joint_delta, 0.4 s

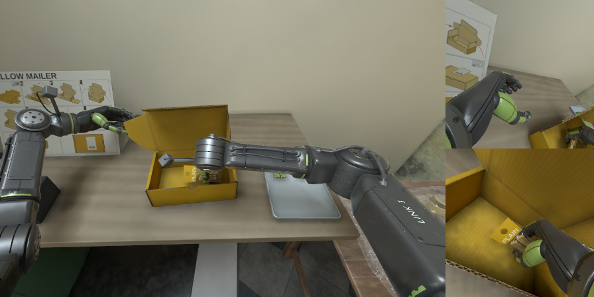R joints 78 15 -86 98 43 -86 81, 505 27 881, -2 0 -100, 100 4 -2, 14, tips 15 32 123, 23 61 125, 6 61 125, -10 42 58, -22 41 53. L joints 52 33 -6 61 84 -74 17, 642 275 1005, 1 -89 -46, -100 -1 0, 60, tips 15 -9 125, 21 -84 125, 4 -85 125, -13 -84 122, -27 -87 109. Torso joints 376. Base. Head -3 41. Camera 108 -3 1353, 75 -4 -66, -5 -100 0

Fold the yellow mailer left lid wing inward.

R496500497498495503501537t500481501i500519501m500520500r500499506l501498504 L494498499514497504510501t501501500i500500500m500500500l499501500 B500500500 E501499
